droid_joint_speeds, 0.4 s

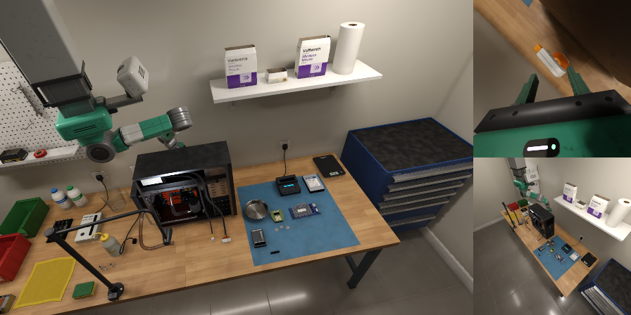R joints 10 100 -132 124 59 -67 -6, 347 185 273, 33 -14 -93, -74 -65 -17, 57. Torso joints 460. Base. Camera 250 -1008 1297, 26 70 -67, 91 -41 -7

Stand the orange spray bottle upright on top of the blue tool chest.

[0.08, -0.01, 0.01, -0.05, 0.09, 0.15, -1.16, 0.48, -0.003, 0.000, 0.000, 0.000]
